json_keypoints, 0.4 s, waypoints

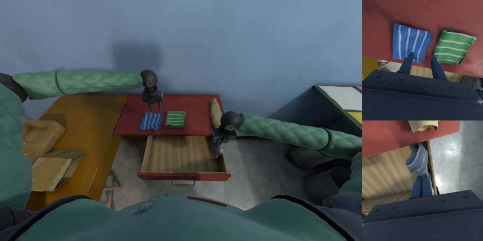R 468 -222 797, 0 0 -100, -2 -100 0, 3. L 666 159 882, 0 0 -100, -2 -100 0, 44. Base. Head 0 52. Camera 137 -1 1434, 62 0 -79, 0 -100 0
{"right": {"points": [468.8, -222.6, 917.5, 468.6, -210.7, 797.5, 468.2, -234.0, 797.4]}, "left": {"points": [665.3, 158.7, 1001.9, 664.9, 126.9, 881.8, 666.1, 190.7, 881.9]}, "base": [0.0, 0.0, 0.000], "head": [-0.001, 0.900]}

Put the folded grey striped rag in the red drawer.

{"right": {"points": [469.8, -217.5, 895.5, 470.3, -215.4, 775.1, 470.1, -235.3, 776.4]}, "left": {"points": [665.3, 158.7, 1001.9, 664.8, 126.8, 882.0, 666.0, 190.6, 881.9]}, "head": [0.001, 0.899]}
